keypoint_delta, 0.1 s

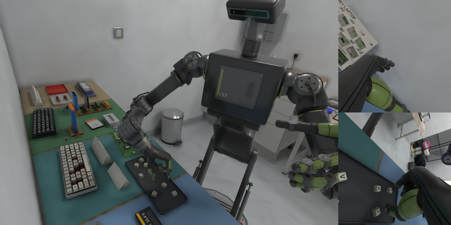R 14 571 565, 13 91 -40, 95 0 30, 17, tips 15 25 125, 15 70 126, 6 44 74, -10 40 66, -22 39 60. L 229 200 293, -96 17 22, 20 -14 97, 96, tips 15 12 123, 21 -106 124, 4 -106 125, -13 -107 122, -28 -104 102. Base. Camera 633, 4 46 89, 100 -8 0

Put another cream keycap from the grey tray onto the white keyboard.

R532518483512500498517500511t500500500i500500499m500500499l500500500 L500500500500500500500500500
